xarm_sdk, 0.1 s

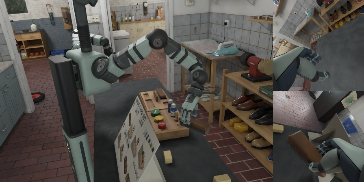R 277 -575 199, -1 1 -100, -97 -24 0, 37, tips 13 12 105, 18 61 105, 3 61 105, -10 60 102. L 423 320 203, 0 0 -100, -97 -26 0, 41, tips 13 -13 105, 17 -66 105, 3 -66 106, -10 -66 102. Base. Camera -365 -1191 728, 48 79 -39, 84 -54 -8
right.set_servo_cartesian([277.3, -575.2, 198.5, 179.7, 0.4, -76.1])
right.set_gripper_position(386)
right.move_thumb(13.2, 11.9, 104.5)
right.move_index(17.6, 61.2, 105.2)
right.move_middle(3.3, 60.9, 105.0)
right.move_ring(-10.4, 60.2, 102.5)
left.set_servo_cartesian([423.0, 320.3, 203.3, -179.8, 0.1, -75.0])
left.set_gripper_position(428)
left.move_thumb(12.7, -12.6, 104.6)
left.move_index(17.5, -65.6, 105.2)
left.move_middle(3.3, -65.9, 105.6)
left.move_ring(-10.3, -65.7, 102.3)
base.move(0.0, 0.0, 0.0)

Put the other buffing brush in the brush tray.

right.set_servo_cartesian([294.4, -554.1, 207.1, 179.7, 0.4, -67.5])
right.set_gripper_position(232)
right.move_thumb(12.7, 34.9, 99.6)
right.move_index(17.4, 48.7, 102.3)
right.move_middle(3.5, 54.3, 103.9)
right.move_ring(-10.8, 56.7, 101.7)
left.set_servo_cartesian([423.0, 320.2, 203.4, -179.8, 0.1, -75.0])
left.set_gripper_position(432)
left.move_thumb(12.9, -12.0, 104.6)
left.move_index(17.3, -65.5, 105.0)
left.move_middle(3.3, -66.3, 105.5)
left.move_ring(-10.2, -65.2, 102.2)
base.move(0.0, -0.1, 0.0)
